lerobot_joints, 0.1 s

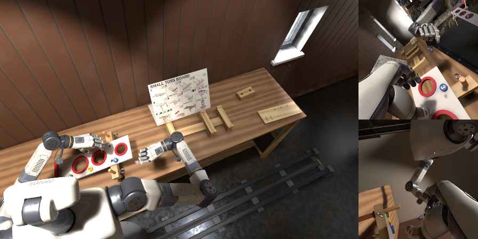R joints -32 58 21 105 144 -90 -137, 311 -312 218, 36 76 -54, -55 64 54, 32, tips 15 14 125, 15 79 126, 6 43 74, -10 40 66, -21 39 59. L joints 45 12 -48 102 77 -74 -33, 431 -118 248, -4 -30 -95, 14 94 -30, 50, tips 15 -14 125, 21 -79 125, 4 -79 125, -12 -80 122, -28 -82 109. Torso joints 781. Base. Camera -194 -238 1362, 48 -27 -84, -41 -91 6
{"right_j1.pos": -32.4, "right_j2.pos": 57.8, "right_j3.pos": 21.4, "right_j4.pos": 104.6, "right_j5.pos": 143.8, "right_j6.pos": -90.1, "right_j7.pos": -137.4, "right_grip.pos": 33, "right_thumb_x.pos": 15.0, "right_thumb_y.pos": 14.5, "right_thumb_z.pos": 124.8, "right_index_x.pos": 15.2, "right_index_y.pos": 78.7, "right_index_z.pos": 125.5, "right_middle_x.pos": 6.0, "right_middle_y.pos": 43.3, "right_middle_z.pos": 74.2, "right_ring_x.pos": -9.5, "right_ring_y.pos": 40.3, "right_ring_z.pos": 65.6, "right_little_x.pos": -21.4, "right_little_y.pos": 39.4, "right_little_z.pos": 59.5, "left_j1.pos": 45.2, "left_j2.pos": 11.5, "left_j3.pos": -48.3, "left_j4.pos": 101.9, "left_j5.pos": 76.9, "left_j6.pos": -74.2, "left_j7.pos": -33.2, "left_grip.pos": 53, "left_thumb_x.pos": 14.6, "left_thumb_y.pos": -13.7, "left_thumb_z.pos": 124.7, "left_index_x.pos": 20.7, "left_index_y.pos": -79.1, "left_index_z.pos": 125.3, "left_middle_x.pos": 4.3, "left_middle_y.pos": -79.2, "left_middle_z.pos": 125.4, "left_ring_x.pos": -12.4, "left_ring_y.pos": -79.7, "left_ring_z.pos": 121.9, "left_little_x.pos": -27.6, "left_little_y.pos": -81.7, "left_little_z.pos": 109.2, "t1.pos": 781.3, "forward.pos": 0.0, "left.pos": 0.0, "turn_left.pos": 0.0}

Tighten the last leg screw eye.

{"done": true}
